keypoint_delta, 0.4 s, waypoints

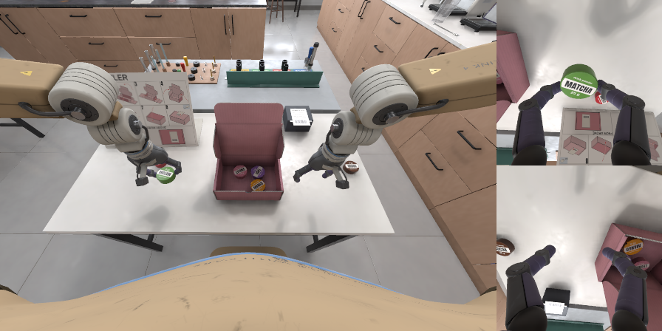R 205 463 265, -1 99 10, -99 0 -16, 75, tips 0 -46 146, 0 45 147. L -269 462 280, -4 99 14, -98 -1 -18, 48, tips 0 33 146, 0 -32 146. Base. Head 0 56. Camera 592, 0 83 56, 100 0 0

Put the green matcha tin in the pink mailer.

R501500500504500500495500499t500500500i500500500 L661496497519502498492500487t500488497i500517496 B500500500 E500500
